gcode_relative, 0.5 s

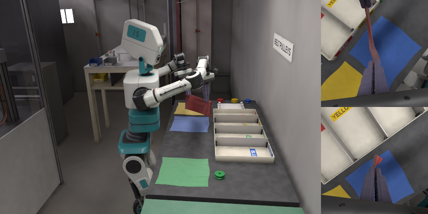R 448 15 193, 7 -8 -99, -80 -60 0, 3. L 344 152 195, 21 -27 -94, -80 -60 0, 3. Base. Camera 170 -1779 844, -1 93 -36, 100 -1 -5

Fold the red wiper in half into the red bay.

T1 G91 G1 X0.0 Y0.0 Z0.0 A0.0 B0.0 C0.0 S5.6
T2 G91 G1 X0.0 Y0.0 Z0.0 A0.0 B0.0 C0.0 S0.0
M100 (base) 2.2 0.0 3.6
